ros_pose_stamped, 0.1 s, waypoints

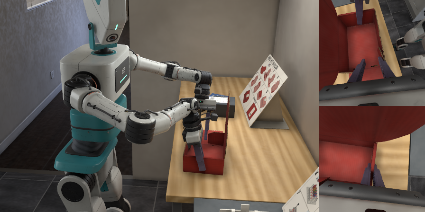R 492 -123 30, 25 1 -97, 1 -100 0, 9. L 455 85 53, 0 -42 -91, -100 -1 0, 50. Base. Camera 572 -1452 830, -17 91 -38, 98 19 1
right_pose: {position: {x: 0.4915, y: -0.1226, z: 0.0303}, orientation: {x: -0.992, y: -0.005, z: -0.125, w: 0.003}}
right_gripper: {position: 0.0089}
left_pose: {position: {x: 0.4552, y: 0.0854, z: 0.0529}, orientation: {x: 0.693, y: -0.688, z: 0.152, w: 0.152}}
left_gripper: {position: 0.0503}
base: {forward: 0.0000, left: 0.0000, turn_left: 0.000}

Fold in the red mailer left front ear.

right_pose: {position: {x: 0.4922, y: -0.1233, z: 0.0247}, orientation: {x: -0.993, y: 0.009, z: -0.121, w: -0.004}}
right_gripper: {position: 0.0000}
left_pose: {position: {x: 0.4600, y: 0.1118, z: 0.0905}, orientation: {x: 0.658, y: -0.719, z: 0.166, w: 0.147}}
left_gripper: {position: 0.0504}
base: {forward: 0.0001, left: 0.0002, turn_left: 0.001}
